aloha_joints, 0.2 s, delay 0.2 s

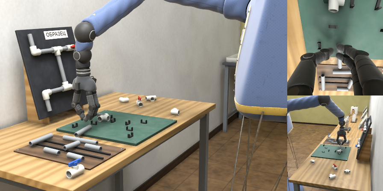R joints 106 20 -125 94 -60 13 -3, 805 -83 66, -1 1 -100, -97 25 1, 5, tips 0 -15 176, 15 13 178, -15 13 178. Torso joints 760. Base. Camera 130 1412 514, 26 -94 -22, -96 -26 -1
[1.851, 0.356, -2.184, 1.649, -1.039, 0.227, -0.046, 0.04, 0.000, -0.015, 0.176, 0.015, 0.013, 0.178, -0.015, 0.013, 0.178, 0.760, 0.000, 0.000, 0.000]

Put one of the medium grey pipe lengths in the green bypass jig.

[1.855, 0.298, -2.167, 1.632, -1.052, 0.241, -0.082, 0.20, 0.000, -0.028, 0.176, 0.015, 0.026, 0.178, -0.015, 0.026, 0.178, 0.760, 0.000, 0.000, 0.000]
